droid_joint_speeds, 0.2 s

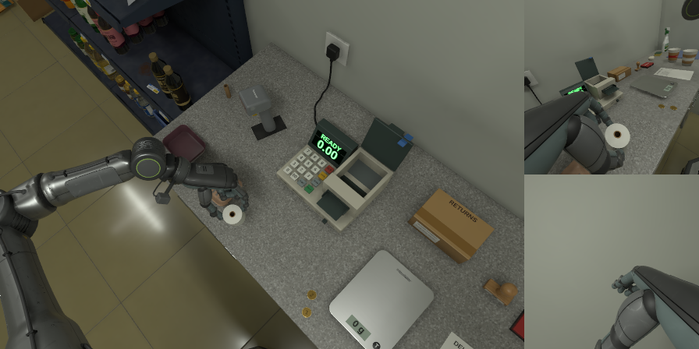R joints 87 4 105 3 -92 113, 692 36 718, 56 81 14, 83 -56 -4, 114, tips 18 -13 147, 25 124 148, 5 125 149, -15 125 145, -33 123 122. L joints -3 85 116 110 -50 -2, 471 434 130, -13 -40 -91, -90 43 -6, 27, tips 18 -25 148, 18 -86 149, 7 -54 74, -12 -51 67, -26 -50 61. Torso joints 752. Camera 396 116 960, 22 36 -91, 72 -68 -10

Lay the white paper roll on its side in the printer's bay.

[0.00, 0.00, 0.00, 0.00, 0.00, 0.00, 0.00, 0.000, 0.000, 0.000, 0.000, 0.000, 0.000, 0.000, 0.000, 0.000, 0.000, 0.000, 0.000, 0.000, 0.000, 0.000, 0.72, -0.47, 0.07, -1.10, -0.58, 0.51, 0.90, 0.000, 0.000, 0.000, 0.000, 0.000, 0.000, 0.000, 0.000, 0.000, 0.000, 0.000, 0.000, 0.000, 0.000, 0.000, 0.000]
